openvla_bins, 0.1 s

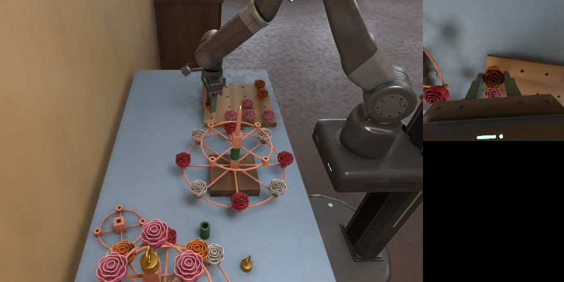R -1 -129 1077, -2 73 68, -26 -66 70, 38. Base. Camera 727, 2 -73 -68

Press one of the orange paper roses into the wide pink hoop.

124 130 111 128 128 128 88 128 128 128
